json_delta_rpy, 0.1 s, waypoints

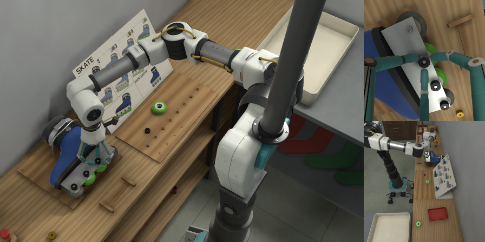R 497 88 97, 0 1 -100, -60 80 0, 27, tips 0 -19 199, 17 10 200, -17 10 200. Base. Camera -178 689 1487, 30 -52 -80, -84 -55 4

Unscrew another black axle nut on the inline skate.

{"arm": {"position": {"x": -0.2, "y": 0.3, "z": 0.2}, "rotation": {"roll": -0.4, "pitch": 0.2, "yaw": -24.3}, "grip": 0.12, "thumb": {"thumb_x": 0.0, "thumb_y": 4.0, "thumb_z": 0.0}, "index": {"index_x": -5.0, "index_y": -2.0, "index_z": 0.0}, "middle": {"middle_x": 4.0, "middle_y": -3.0, "middle_z": 0.0}}, "base": {"forward": 0.0, "left": -0.4, "turn_left": 0.0}}
